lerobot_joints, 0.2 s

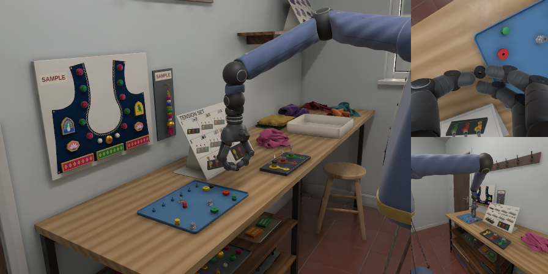R joints 102 34 -118 105 -67 4 95, 745 -182 94, 0 0 -100, 44 90 0, 7, tips 0 -18 159, 15 18 161, -15 5 159. Torso joints 726. Camera 3 915 581, 61 -75 -26, -78 -62 -4
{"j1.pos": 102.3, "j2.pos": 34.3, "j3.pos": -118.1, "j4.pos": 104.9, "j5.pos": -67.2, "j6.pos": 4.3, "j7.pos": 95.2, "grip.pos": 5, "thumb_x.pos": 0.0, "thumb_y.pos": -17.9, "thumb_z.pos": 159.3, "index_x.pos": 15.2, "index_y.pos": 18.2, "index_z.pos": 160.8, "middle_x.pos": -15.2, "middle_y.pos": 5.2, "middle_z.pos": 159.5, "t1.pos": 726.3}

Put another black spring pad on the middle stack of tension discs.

{"j1.pos": 103.8, "j2.pos": 38.6, "j3.pos": -120.4, "j4.pos": 105.6, "j5.pos": -66.4, "j6.pos": 4.6, "j7.pos": 86.2, "grip.pos": 0, "thumb_x.pos": 0.0, "thumb_y.pos": -14.5, "thumb_z.pos": 157.7, "index_x.pos": 15.2, "index_y.pos": 14.7, "index_z.pos": 159.0, "middle_x.pos": -15.2, "middle_y.pos": 5.1, "middle_z.pos": 159.5, "t1.pos": 726.3}
